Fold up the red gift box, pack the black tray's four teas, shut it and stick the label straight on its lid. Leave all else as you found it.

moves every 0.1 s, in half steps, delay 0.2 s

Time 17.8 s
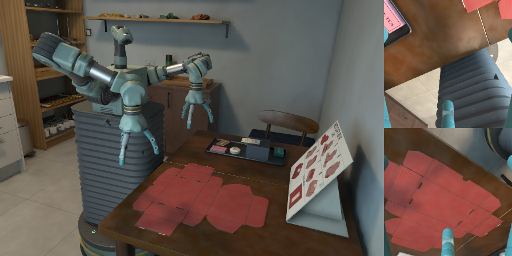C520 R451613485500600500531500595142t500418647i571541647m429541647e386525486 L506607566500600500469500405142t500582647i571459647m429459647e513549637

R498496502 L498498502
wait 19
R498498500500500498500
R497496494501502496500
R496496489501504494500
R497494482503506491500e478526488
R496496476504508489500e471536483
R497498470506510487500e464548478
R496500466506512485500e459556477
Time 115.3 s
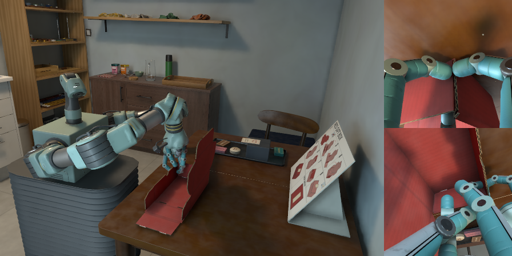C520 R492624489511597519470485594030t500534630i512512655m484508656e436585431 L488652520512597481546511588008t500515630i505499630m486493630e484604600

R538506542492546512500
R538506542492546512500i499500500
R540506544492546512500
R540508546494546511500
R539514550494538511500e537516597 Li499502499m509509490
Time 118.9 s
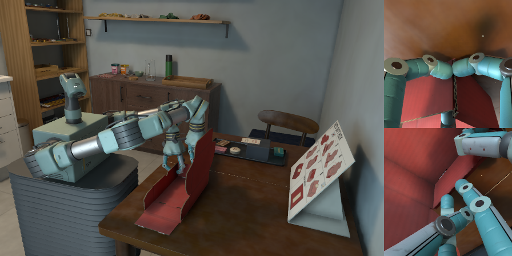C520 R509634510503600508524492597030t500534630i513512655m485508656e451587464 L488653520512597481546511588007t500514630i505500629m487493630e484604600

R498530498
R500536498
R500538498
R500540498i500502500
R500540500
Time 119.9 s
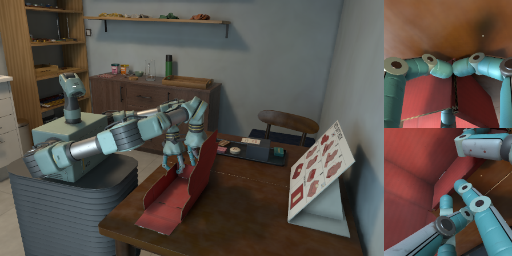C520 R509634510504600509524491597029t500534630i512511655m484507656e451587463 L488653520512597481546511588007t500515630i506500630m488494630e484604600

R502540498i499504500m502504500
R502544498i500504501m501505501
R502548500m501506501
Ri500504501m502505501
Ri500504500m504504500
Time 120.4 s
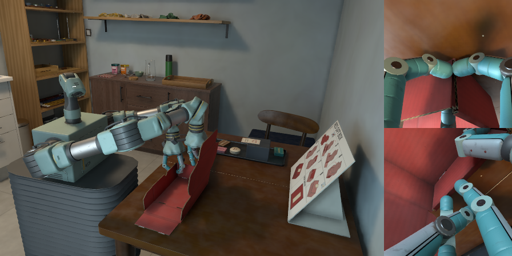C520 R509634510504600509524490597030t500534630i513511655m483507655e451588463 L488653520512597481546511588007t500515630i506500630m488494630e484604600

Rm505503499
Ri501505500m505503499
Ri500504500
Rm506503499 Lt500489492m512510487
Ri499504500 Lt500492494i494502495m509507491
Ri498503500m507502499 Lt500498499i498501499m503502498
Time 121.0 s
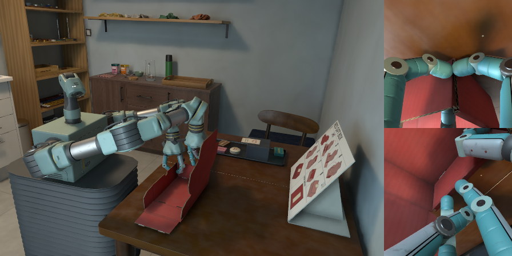C520 R509634510504599509524490597030t500534630i513512655m484508655e451588463 L488653520512597481546511588007t500515630i506501630m488494630e484604600

Lt500501500i501500500m499500500
R500548500i497503500 Lt500503500i502499500m498499500
Rm507503499 Lt500503499i504498500m497498499
Ri498504500 Li503498500m498498499
Lt500501500
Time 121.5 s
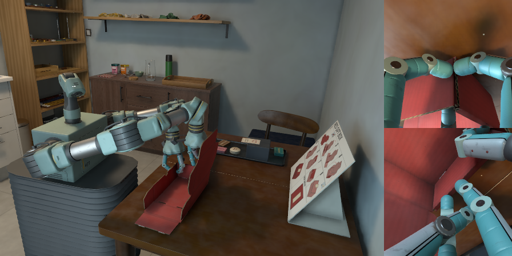C520 R509634510504599509524490597030t500534630i513512655m484508655e451588463 L488652520512597481546511588009t500516631i506501629m486493630e484604600

Lt500499500
Ri499505500
R502550502 Lt500499500
R502552502
R502554502m508503499
hold
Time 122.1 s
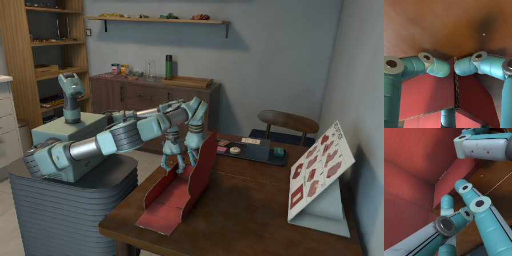C520 R509634510504599509524490597030t500534630i513512655m484508656e451588463 L488652520512597481546511588014t500517630i509499630m484492629e484604600

R500554502
Rm506505499
Rm507504499
Rm505505499
Rm506505499
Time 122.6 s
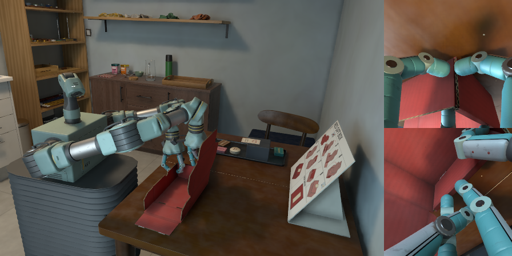C520 R509635509504599510524490597030t500534630i512512655m485507656e451588463 L488652520512597481546511588014t500517630i509499630m484492629e484604600

Ri499505501
hold
hold
Ri501506501 L504502499
R503554504 L506502501
Ri502507501
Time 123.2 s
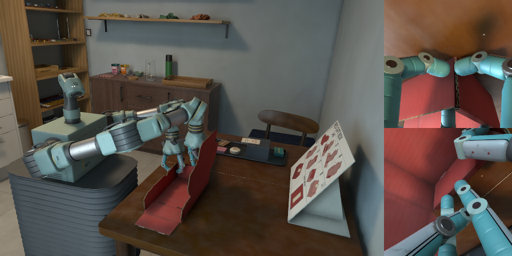C520 R509635509504599509524490597030t500534630i512512655m484508656e451588462 L488652520512597481546511588014t500517630i509499630m484492629e484604600

R501554504i499505500m506504498 Lt500501501i506495501m500500501
Ri501505500 Li506494502m501500502
Ri502503500m505500498 Lt500501502
Ri502501500m506499498
Ri504496501m508495498
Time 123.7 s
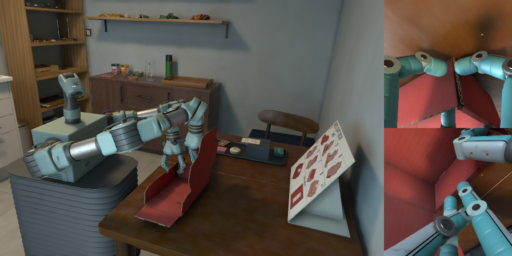C520 R509635510505599510524489596035t500534630i512518656m485514656e451588462 L489652520512597481546511588017t500518631i512496630m484491630e484604601

Ri501494500m507489498
Ri499494499m499491500 Li501499501
Ri498495499m495494501 L492494499t500499499
Ri499497500 Li501499501m499500501
Rm497498501 Li501499500
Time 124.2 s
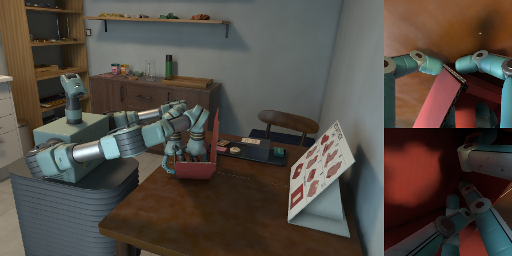C520 R510642510502600508524492597031t500534630i513516656m490512654e452591462 L489653520512597481546512588019t500519633i515493631m485491631e484604601

hold
Ri500499500 Li500499500
R498496498i500499499 Lt500498501i498500501m502501501
R498474498 Lt500495501i496501501m504502501
R498446498i501501500 Li496502500m504502500
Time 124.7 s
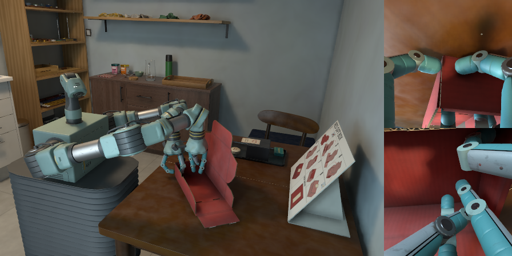C520 R509642510502600507524493597030t500534630i513513656m485508656e452591462 L489653520512597481546511588020t500518632i516492632m484491632e484604601

R500420498500498498500i501501500 Lt500495500i495503500m505503500
R501410496500494498500 Lt500499498i497502498m503502497
R502416486502482498500e496482525 Lt500493494i490506492m511506491
R503430471504470497500 Lt500488490i484510486m517510485
R495450458505462495500 Lt500485489i482511484m520511483
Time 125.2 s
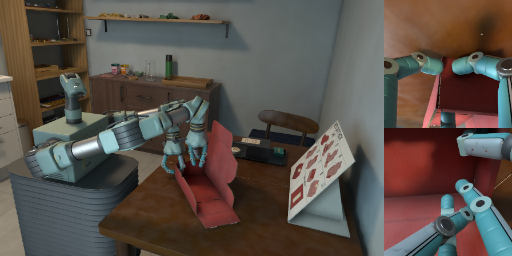C520 R509632510503600507523493597030t500534630i513513655m485508656e451586465 L489652520512597481546511588014t500514634i513492634m487493634e484604601

R485470448508458490500 Lt500487491i483509486
R472484444510456486500 L500498500500502500500i486506489
R466494443512454486500 L501498504500506500500t500490493i488504491m520513481
R462500444514454485500 L504498511500514500500i490503493m519514481
R462502444514454485500 L510498521500522500500
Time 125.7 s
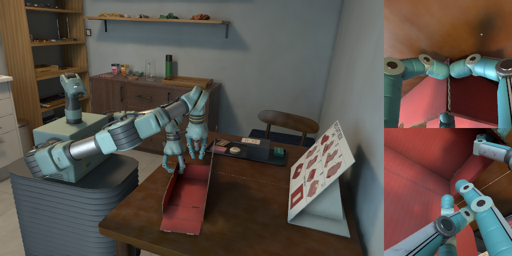C520 R509623502505599511500489599030t500534630i513512655m485508656e449585459 L489653520512597481546511588006t500511630i507498628m488491633e484604600

R462502444514456485500 L513498528500530498500t500491494i490502494m517514482
R462502444514456485500 L518496533500536498500t500494497i495499499m513513487
R462502444512456486500 L519496537500540498500i495498498m513513486
R462502444511456484500 L521496541500544500500
R462502444512456486500 L522498543500544500500t500494496i495498498m514514484
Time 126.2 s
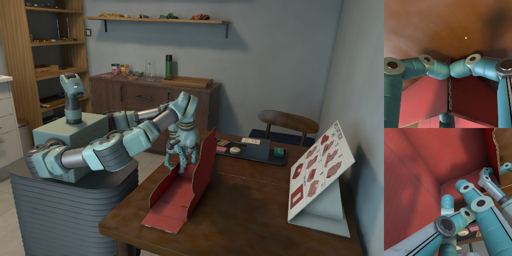C520 R502623493510597521471482594030t500534630i513512655m485508656e444592438 L491653523510597480556511582006t500511630i507498628m488491633e483604605

R464502443514454485500 L523498541500544500500
R464502443514454485500 L521498537500542500500
R464504443514456485500 L518498533500536500500i496499499m513514485
R470502456510466488500 L513498526500528500500
R481500473 L507498519500520500500i497500500m515514483
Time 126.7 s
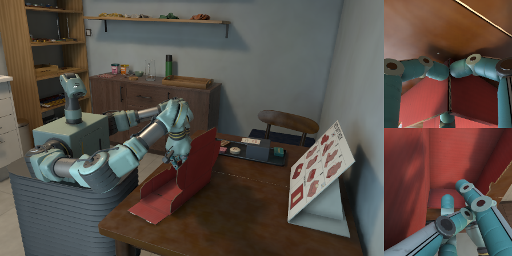C520 R495624482511594533442479579030t500534630i513512655m485508656e438601424 L495653531504597478578511562007t500511630i506496629m488492633e481605613

L504498511
hold
hold
Lt499491494i497502497m515514483
Li498502498m514513484
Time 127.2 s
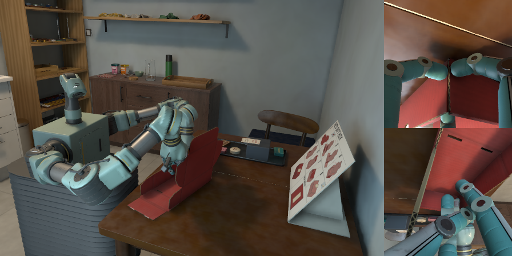C520 R491624476511591540428479566030t500534630i513512655m485508656e435606419 L497653535500598478587511549008t500513631i506494631m488493632e480605616

Li497502497m515514483
Li497502498
Lt499489492i496503497m517515481
L498496500t499489492
R498498502 L496494499t499491493i499502499m513513485
L494494499
Lt499491494i499501500m514514485
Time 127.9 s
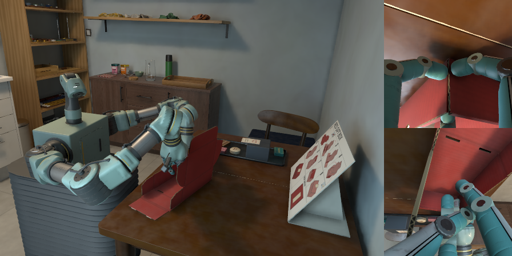C520 R491624476510591540428479566030t500534630i513512655m485508656e435606419 L498653535500598478587511549008t500513632i506494630m488493632e480605616

Lt499491494i499501500m515514484
hold
Lt499489493i498502498m516515482
Lt499488492i496503497m517516480
Lt499486490i494504495m519517477
L498498500498496500500t499488491i496503497m516515481
L498498500498492500500t499490493i499501499m513514484
L496498501498482500500t499491494i500501500m513513486
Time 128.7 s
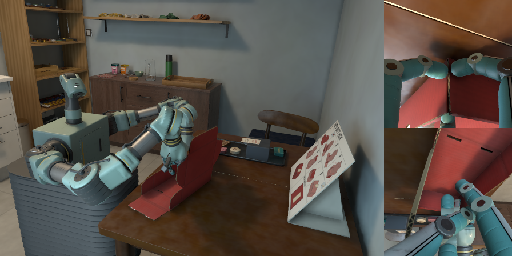C520 R491624476510591540428479566030t500534630i513512655m485508656e435606419 L497652535500598478587511549008t500513631i507495631m488493632e480604616

L496498501500474500500t499490494m514514485
L494496501500468500500t499490494m514515484
L496496501500464500500
L496496499500464498500
L496498501500466500500
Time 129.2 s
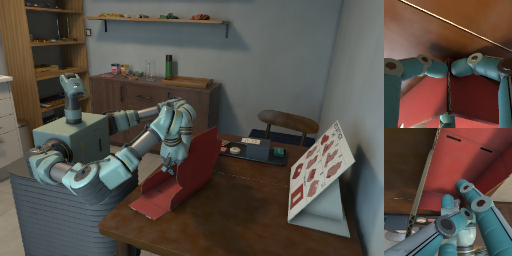C520 R491624476510591540428479566030t500534630i513512655m485508656e435606419 L497652535502598478580511559008t500513631i508495631m489493632e480605616

L496498501500474500500
L496498501498482500500
hold
Lt500493495m510509490
L498498500500498500500t500498499i499500500m502503498
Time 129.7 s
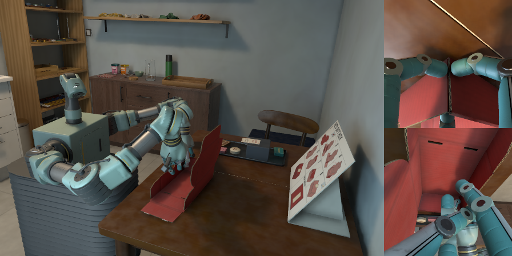C520 R491624476510591540428479566030t500534630i513512655m485508656e435606419 L497652535507598479567511574008t500513631i509495631m489493632e480605616

Lt500501500i501499500m499500500
Lt500503500i502499500m498499500
L498496500t500504500i504498500m496498500
Lt500506500i507496500m495497500
Lt500513501i514492501m487493501
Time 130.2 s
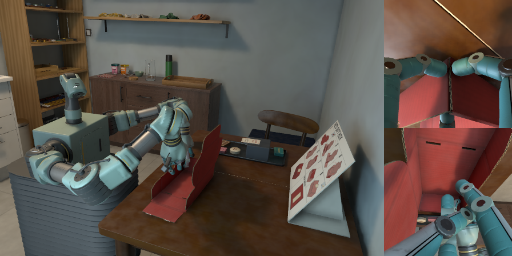C520 R491624476510591540428479566030t500534630i513512655m485508656e435606419 L496652535507597479565511575011t500515632i510495631m488492632e480605616

Lt500514502i514491501m487494501
Li511493501
hold
hold
Lt500500499
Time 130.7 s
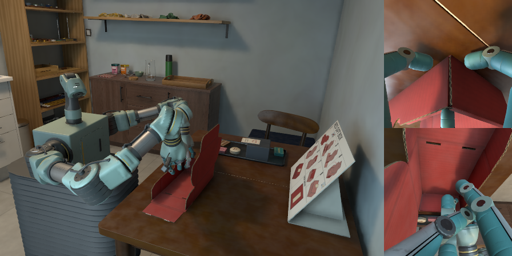C520 R491624476510591540428479566030t500534630i513512655m485508656e435606419 L496652535507597479565511575043t500530633i525486632m475485633e480605616

hold
L498494500
L498490500
L498482500
L498472500
L498458500
L498442500t500503503i506497506m494497506
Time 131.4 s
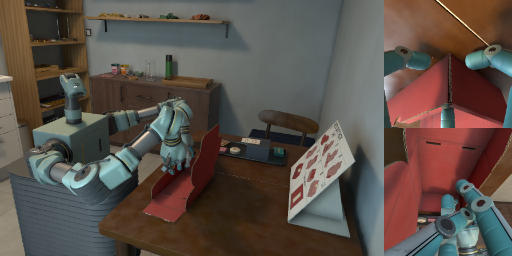C520 R491624476510591540428479566030t500534630i513512655m485508656e435606419 L496651535507597479565511575045t500531633i526485632m473485633e480605616

L498420500500502500500t500507509i509495511m491495511
L502406500502508500500t500509509m492495509
L506408499506518501500t500507507
L512420500512530500500
L514434502514538500500t500502501
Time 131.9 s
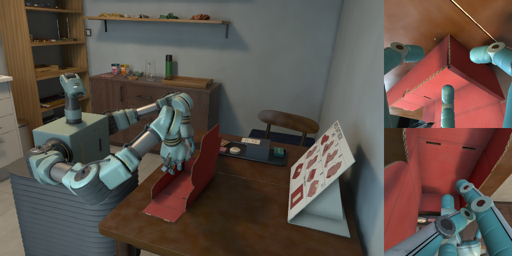C520 R491624476510591540428479566030t500534630i513512655m485508656e435606419 L497640535507598479566511574062t500537640i534480642m465480642e479598615

L516442501516542499500t500501500
L517446503516542501500
L517448503516544501500
L517450503516544501500
L516450501516544499500
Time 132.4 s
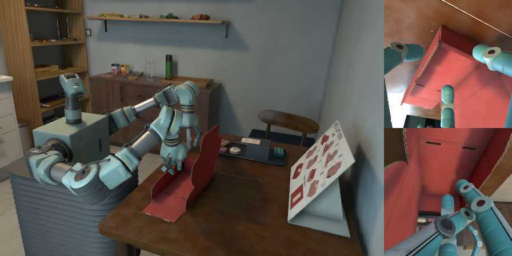C520 R491624476510591540428479566030t500534630i513512655m485508656e435606419 L500626536502599488583505556066t500541643i535480643m465479643e476586608

L516450501516542499500
L514454502514540500500
L511466502510528500500
L504480501
hold
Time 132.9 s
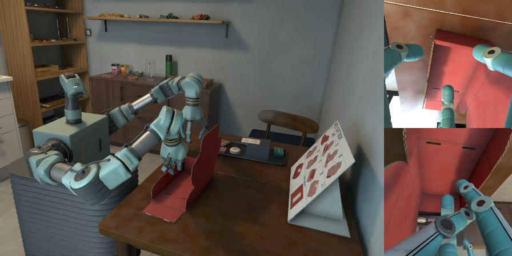C520 R491624476510591540428479566030t500534630i513512655m485508656e435606419 L503617536500600498595501530066t500541643i535480643m465479643e473576599

hold
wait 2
Lt500495502i498501502m502501502
Lt500474505i493502506m507505508
Lt500454502i485505511m514509511
Lt500440490i480507510m518512510
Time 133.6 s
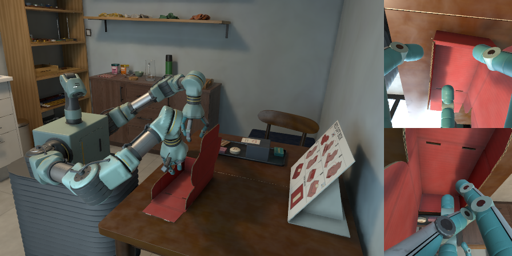C520 R491624476510591540428479566030t500534630i513512655m485508656e435606419 L504615536500600500597500526066t500541643i535480643m465479643e472573597

Lt500448482i482507506
Lt500468484m510506501
Lm505503500
Lt500495496i496502499m503502500
Lt500497498
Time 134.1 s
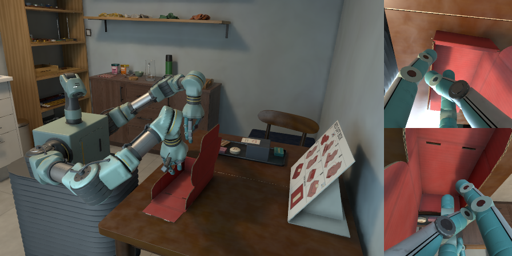C520 R491624476510591540428479566030t500534630i513512655m485508656e435606419 L504616536500600500597500526031t500472634i516486656m481490656e472573597

Rt500492507i505502501m495503501 Lm502501500
Rt500464522i522511502m479513502
Rt500432526i542521498m463522499
Rt500408514i551525492m456526493
Rt500417497i537518491m461523489
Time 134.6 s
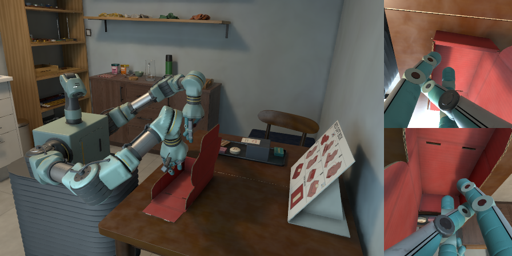C520 R491624476510591540428479566031t500524638i518515656m480511657e435606419 L504616536500600500597500526030t500466630i512488655m484492656e472573597

Rt500444492i524512491m474516490
Rt500475492
Rt500489494i506503497
Rt500494497
Rm499500500
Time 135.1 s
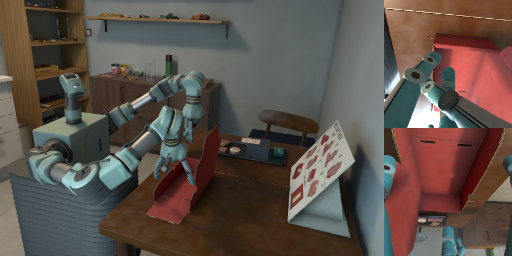C520 R491624476510591540428479566140t500424650i568540648m432540648e435606419 L504616536500600500597500526030t500466630i512488655m484492656e472573597

Rt500501500i499499500m501499500 L498498500
R495498497500502500500t500514500i491495500m509494500 L503514483500504500500
R490502492502504500500t500512500i490494500m510494500 L513536459500510500500
R487504486504506499500t500510500i490494500m510494500 L520556438500516500500
R487506482504506499500t500506499i491495499m509495499 L526568425500520500500
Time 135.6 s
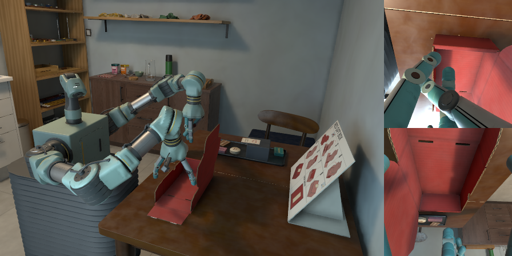C520 R491624476510591540428479566141t500422647i568539647m432539647e435606419 L504616536500600500597500526030t500466630i512488655m484492656e472573597

R484506480504506499500t500505500i490494500m510494500 L524574425500520498500
R485506482504506497500t500505500i490494500m510494500 L522580429500518498500
R483506485504506497500t500505500i489494500m511494500 L515588447500514498500
R485506484504506497500t500507500i490494500m510494500 L509596468
R485506484504506499500t500508500i490494500m510494500 L502596486
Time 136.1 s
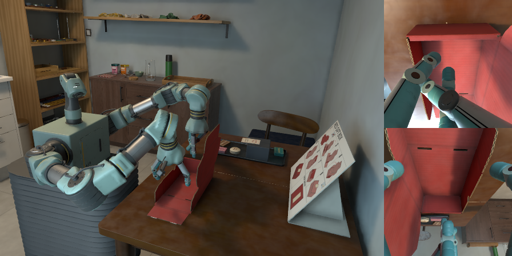C520 R489626473513590542431478569107t500436647i552530647m448530647e432608415 L509629523500600500599500514030t500466630i512488655m484492656e478581585

R487506482504506499500t500508500i490494498m510494498 L499588496
R487506484504506499500t500509500i496498500m504498500 L498572500
R487506482504506499500t500509500i496498498m504498498 L498556502
R487508482506506499500t500509500 L498544502
R487508482506506497500t500501499i496498498m504497498 L498538502
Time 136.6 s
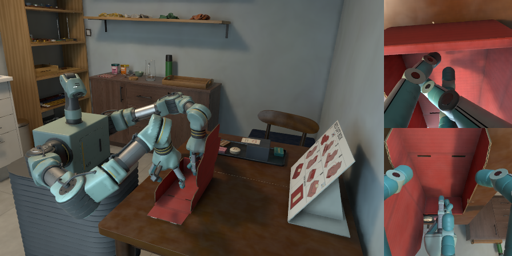C520 R487627469515589543433477571078t500447647i538522646m462522646e428611410 L510647518500600500599500511030t500466630i512488655m484492656e482592583

R489508482506506497500t500507499i488493497m512493497 L498532502
R491508483504506497500t500504498i500500499m500500499
R495512483504506499500t500509499i493496499m507496499
R497512484504506499500t500501498i506503501m494504501 Li499498500
R499512484504504499500 Lm499498500
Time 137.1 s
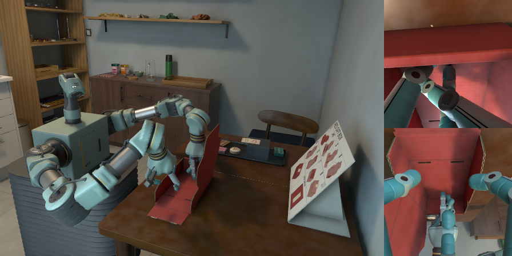C520 R484629466519587546436476573059t500457646i530518643m470517643e424615406 L509651518501600499599499511029t500466630i513490655m485494655e483595584

R504512485504502499500 Lm499497500
R508512486506502499500 Li498497500
R510514486i501501500
R512516486506502497500 Lm501498500
R512514486 Li499496500
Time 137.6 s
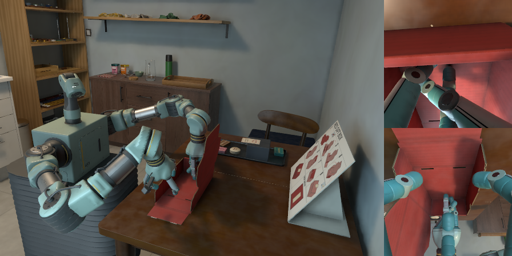C520 R484632462521585548438474574067t500458644i536520644m464521644e421618404 L510651518500600500599500511029t500466630i513489655m485493655e483595583

R510514486506500497500 Lm502498500
R512514486
R530526495510502496500 Li498496500
R558540506513506494500 Li497496500
R569542537513510494500 Lm501497500
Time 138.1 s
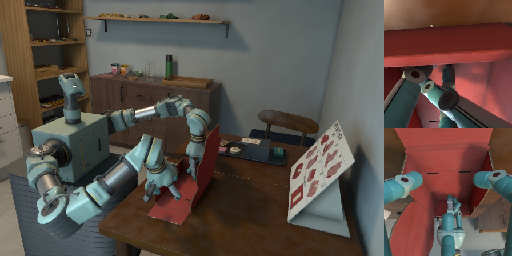C520 R486635459522583551438472573068t500458644i536521644m464521644e420622403 L510651518500600500599500511029t500466630i513489655m485493655e483595583

R564534566510514496500
R528518591506520497500 Li498495500m502497500
R485508602502528498500 Lm503498500
R468502607500534498500
R474498610500536500500 Li499495500m502498500
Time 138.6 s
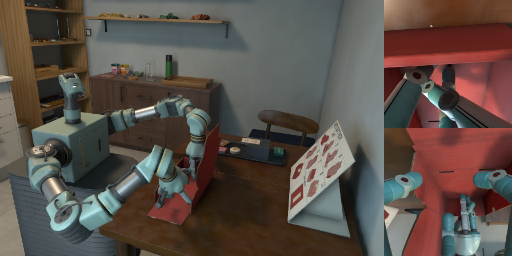C520 R497641466528579555442469575068t500458644i536521644m464521644e426629408 L510651518500600500599500511029t500466630i512489655m485492655e483594583

R502498607502534500500
R529498600502528500500
R548500589502524500500 Li499494500
R557500573500520500500 Lm499498501
R540498544500516500500
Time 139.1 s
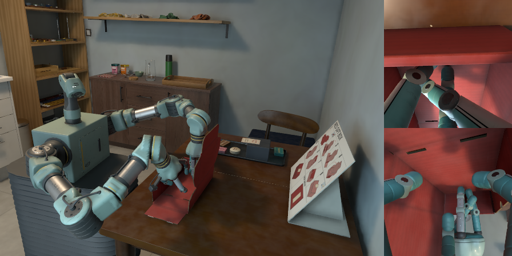C520 R494642484539579548458469585067t500458644i535520644m464521644e431628412 L510651518500600500599500511029t500466630i512488655m486492655e483595583

R506496513 Li501495501
R470494479 Lm497499501
R445490451 Li502495501
R424480434500496500500 Li503495501
R406468425500492500500 Lm496499501
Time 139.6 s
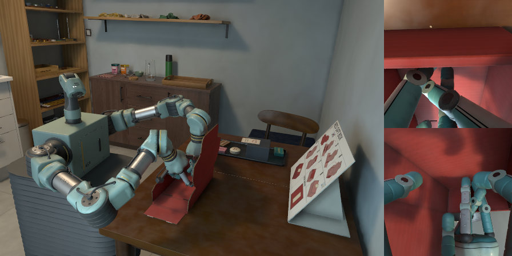C520 R500641494544579543468469590068t500458644i536521644m464521644e437626418 L510651518500600499599500511028t500466630i510488655m487491656e483595584

R398464438 Li504495501
R402468460i508502501 Li505495502
R409476481i511502501 Lm495499501
R419480492i510501501 Li506495502
R409486501500502500500i505501500 Lm494499501
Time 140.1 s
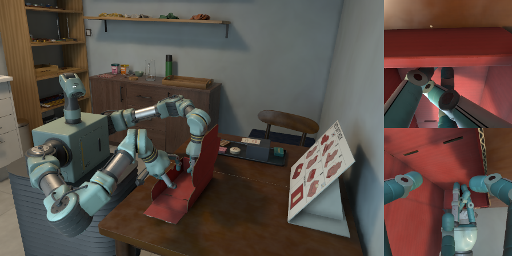C520 R485637483543578544466469589064t500458644i530520643m464521644e423622405 L510651518500600499599500511028t500466630i510488655m487492656e483595584

R391494513500504500500i499500500
R394510522500508500500 Li508495502m493499501
R418526530500510502500
R464540537500514502500 Li509494502m492499500
R505544544500518502500 Lm492499500
